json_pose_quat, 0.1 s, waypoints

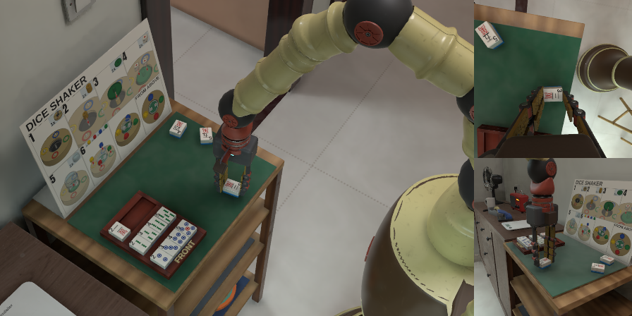R 557 8 52, 0 0 -100, -100 -5 0, 41. Camera 197 887 1396, 23 -56 -79, -90 -42 4
{"arm": {"position": [0.557, 0.008, 0.052], "rotation": [0.001, -0.724, 0.689, -0.002], "gripper": 0.041}}

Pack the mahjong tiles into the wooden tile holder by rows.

{"arm": {"position": [0.562, 0.022, 0.082], "rotation": [0.000, -0.803, 0.596, -0.002], "gripper": 0.034}}
